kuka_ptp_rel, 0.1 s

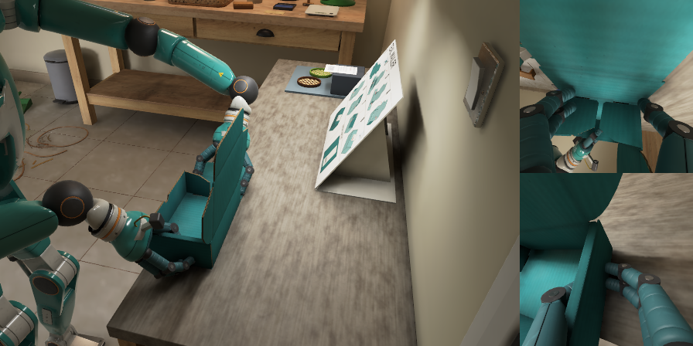R joints 49 38 -47 95 -148 53 -38, 585 -81 820, 62 34 -71, 22 -94 -26, 4, tips 0 -16 145, 12 5 145, -12 5 142. L joints 73 43 -70 45 -53 70 5, 575 165 821, -6 -65 -76, 100 1 -9, 88, tips 0 54 145, 12 -52 147, -12 -52 147. Torso joints 475. Base. Camera 837 -563 1383, -18 80 -57, 97 24 2

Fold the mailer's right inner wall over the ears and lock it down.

R: PTP_REL {A1 -0.79, A2 -0.21, A3 0.28, A4 0.09, A5 -1.75, A6 -1.07, A7 0.35}
R: GRIP(0.0)
L: PTP_REL {A1 0.01, A2 -0.07, A3 -0.01, A4 -0.10, A5 0.00, A6 0.03, A7 -0.03}
L: GRIP(73.3)
